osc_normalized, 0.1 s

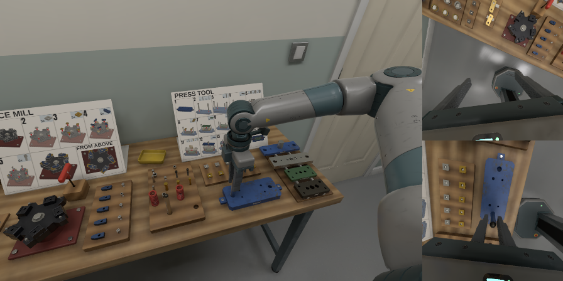R 503 -277 906, 0 0 -100, -99 14 0, 26. L 392 401 1124, -1 0 -100, 41 -91 0, 128. Base. Camera 135 -34 1420, 73 -31 -61, -39 -92 0

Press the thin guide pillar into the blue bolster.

[-0.004, 0.002, 0.008, 0.000, 0.000, 0.000, 0.59, -0.003, 0.001, 0.002, 0.000, 0.000, 0.000, -1.00, 0.000, 0.000, 0.000]
